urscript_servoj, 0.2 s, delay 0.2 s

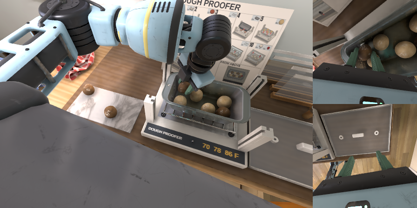R joints 108 77 -68 114 93 -100 26, 432 -412 214, 10 2 -100, 18 -98 0, 66. L joints 113 18 -91 96 79 -97 37, 507 68 120, 14 18 -97, -63 -74 -22, 37. Torso joints 426. Base. Head 24 57. Camera 168 28 502, 50 22 -84, 40 -91 0
servoj([1.8797, 1.3507, -1.1784, 1.9925, 1.6182, -1.7436, 0.4565]) # right
rq_move(103) # right
servoj([1.9762, 0.3100, -1.5933, 1.6671, 1.3723, -1.6884, 0.6500]) # left
rq_move(169) # left
set_torso([0.426])
set_base([0.000, 0.000, 0.0000])
set_head([0.4162, 0.9905])

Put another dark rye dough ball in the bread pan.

servoj([1.9372, 0.3084, -1.6141, 1.6614, 1.3322, -1.6583, 0.6542]) # left
rq_move(171) # left
set_base([0.000, 0.000, 0.0002])
set_head([0.4150, 0.9902])
